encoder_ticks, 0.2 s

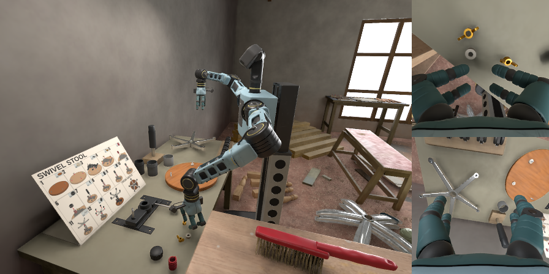R joints 147 69 -124 119 -65 99 136, 376 -288 390, 0 0 -100, 0 100 0, 112, tips 19 -66 131, 19 66 131, -19 66 131, -19 -66 131. L joints 77 91 -115 103 -98 53 -41, 329 474 37, 0 -1 -100, 57 -82 1, 31, tips 19 24 109, 19 -23 109, -19 -24 109, -19 23 109. Torso joints 652. Base. Camera 227 1143 670, 7 -94 -34, -100 -8 2
3720,2838,636,3400,1314,3176,3592,112,19,-66,131,19,66,131,-19,66,131,-19,-66,131,2929,3082,739,3216,927,2655,1581,31,19,24,109,19,-23,109,-19,-24,109,-19,23,109,652,0,0,2048

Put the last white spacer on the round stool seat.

3720,2838,636,3400,1313,3176,3592,112,19,-66,131,19,66,131,-19,66,131,-19,-66,131,2916,3078,735,3173,949,2634,1604,31,19,23,109,19,-24,109,-19,-23,109,-19,22,109,652,0,0,2048
